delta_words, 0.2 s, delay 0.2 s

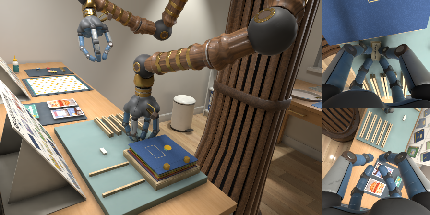R -256 248 1115, 29 86 -41, -94 17 -31, 25, tips 0 -23 179, 22 0 179, 0 22 179, -22 0 179. L -36 487 846, 0 100 0, -34 0 -94, 29, tips 0 21 180, 25 -1 180, 1 -27 179, -25 0 179. Base. Camera 531, 4 38 92, 100 -10 0

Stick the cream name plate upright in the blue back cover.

R right 0 open 1t500499500i500501500m500500500r500500500 L up 17 tipaway 0 close 17t500497497i494501496m499508497r507500497 B500500500
